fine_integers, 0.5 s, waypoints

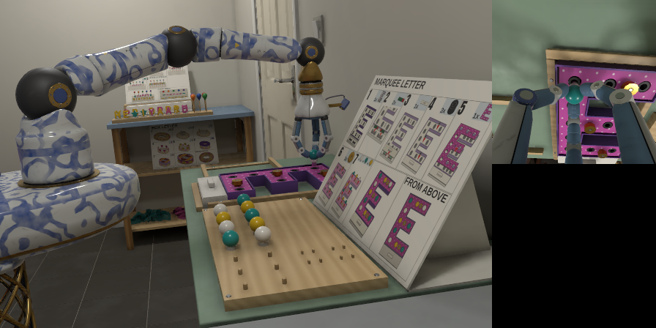R 672 -81 55, 0 0 -100, -76 -65 0, 19, tips 0 -16 145, 15 9 146, -16 9 145. Base. Camera -128 -1035 304, 51 83 -21, 84 -54 -7
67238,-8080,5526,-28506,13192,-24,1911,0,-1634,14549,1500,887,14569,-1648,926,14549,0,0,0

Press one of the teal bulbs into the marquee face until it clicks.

67268,-8053,3332,-28423,13302,-56,435,0,-258,13869,-343,-199,13400,247,-167,13450,38,9,0
